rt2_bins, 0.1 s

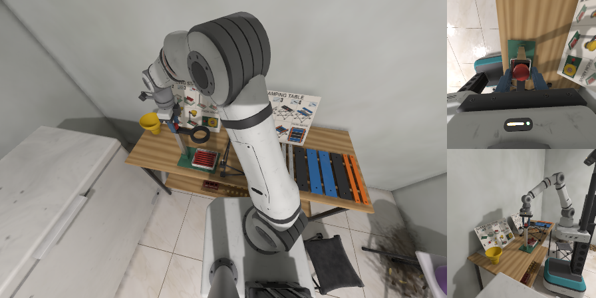R 456 376 284, 0 0 -100, 100 -9 0, 42. Base. Camera -5 151 790, 55 1 -83, 1 -100 0

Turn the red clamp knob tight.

0 128 128 128 128 128 170 157 128 128 128
